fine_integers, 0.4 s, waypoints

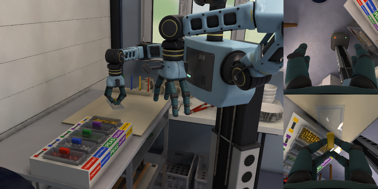R 370 -302 169, -1 0 -100, -100 1 1, 11, tips 18 -14 130, 19 13 131, -19 6 128, -19 -6 128. L 347 221 338, 0 0 -100, 0 -100 0, 112, tips 19 66 131, 19 -66 131, -19 -66 131, -19 66 131. Base. Camera 703 899 619, -34 -88 -32, -93 36 1
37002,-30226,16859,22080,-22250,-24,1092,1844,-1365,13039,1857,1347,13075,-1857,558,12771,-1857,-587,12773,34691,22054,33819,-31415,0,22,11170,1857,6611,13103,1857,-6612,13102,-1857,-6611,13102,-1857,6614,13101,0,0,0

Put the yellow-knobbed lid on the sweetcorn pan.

38975,-28712,16171,25810,-17926,23,0,1844,-364,12639,1857,-448,12298,-1857,-231,12394,-1857,207,12395,34702,22039,33815,-31414,-1,31,11170,1857,6611,13104,1857,-6612,13102,-1857,-6611,13102,-1857,6614,13101,-5,0,-3
